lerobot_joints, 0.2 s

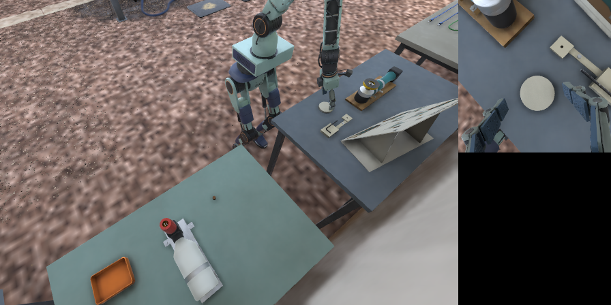R joints -8 27 0 133 65 17 68, 422 131 885, 17 29 -94, 85 -53 0, 105. Torso joints 386. Base. Camera 780 -755 1690, -43 29 -86, 59 81 -2
{"j1.pos": -7.9, "j2.pos": 27.3, "j3.pos": 0.3, "j4.pos": 132.6, "j5.pos": 64.7, "j6.pos": 16.8, "j7.pos": 67.9, "grip.pos": 76, "t1.pos": 386.1, "forward.pos": 0.0, "left.pos": 0.0, "turn_left.pos": 0.0}

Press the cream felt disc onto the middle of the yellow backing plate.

{"j1.pos": -2.7, "j2.pos": 32.2, "j3.pos": 6.5, "j4.pos": 131.6, "j5.pos": 72.5, "j6.pos": 12.5, "j7.pos": 58.8, "grip.pos": 76, "t1.pos": 386.1, "forward.pos": 0.0, "left.pos": 0.1, "turn_left.pos": 0.0}
